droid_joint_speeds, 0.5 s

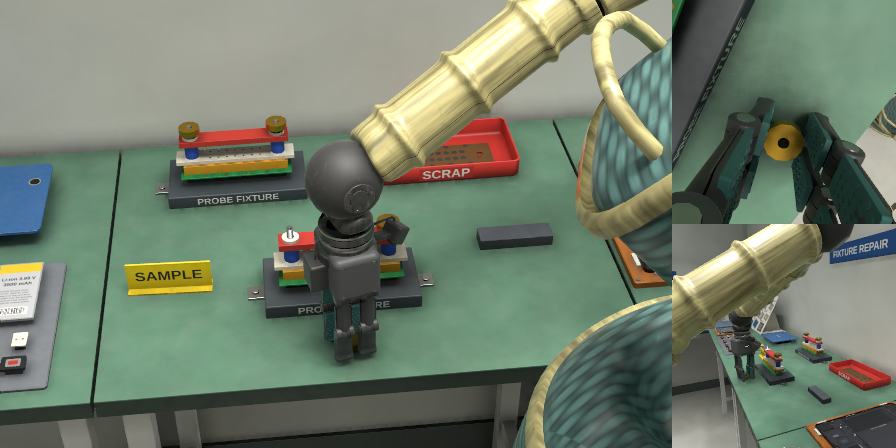R joints 125 29 54 123 -71 -61 4, 579 -42 23, -1 0 -100, -96 27 0, 27. Torso joints 478. Camera -243 524 963, 66 -44 -61, -57 -82 -3

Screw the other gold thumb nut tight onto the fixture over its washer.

[-0.03, 0.11, 0.24, -0.10, 0.08, -0.28, -1.39, 0.83, -0.003]
